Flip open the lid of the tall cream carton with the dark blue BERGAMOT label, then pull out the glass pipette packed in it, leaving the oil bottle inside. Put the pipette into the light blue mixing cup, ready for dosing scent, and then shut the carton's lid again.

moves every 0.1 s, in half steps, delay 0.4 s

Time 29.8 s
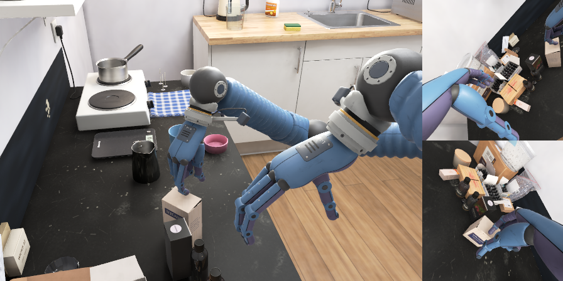C531 R492633418506599509441510420025t516512644i515571642m506534581r492532570e586642490 L531594347500600500598500520116t515527639i523389642m506389642r489389637e605548238

hold
Ri499501500
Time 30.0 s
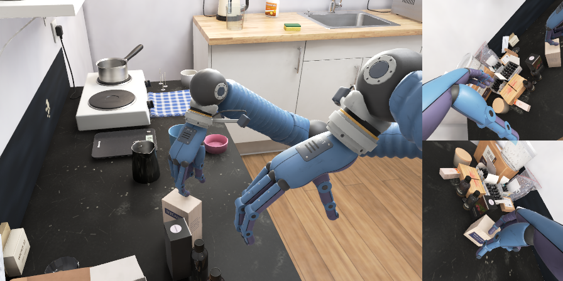C531 R492634419506599509441510420025t516512644i515571642m506534581r492532570e587643491 L531594347500600500598500520116t515527639i523389642m506389642r489389637e605548238

hold
hold
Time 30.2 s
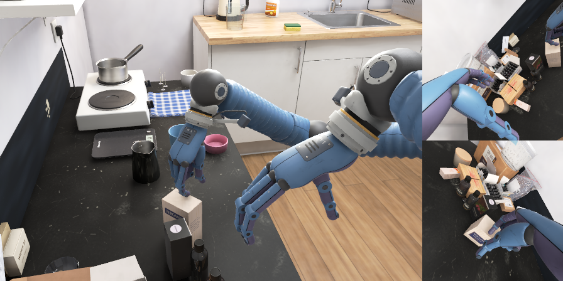C531 R492634419506599509441510420025t516512644i515571642m506534581r492532570e587643491 L531594347500600500598500520116t515527639i523389642m506389642r489389637e605548238

hold
R506476500497506503500t499495499i500505500
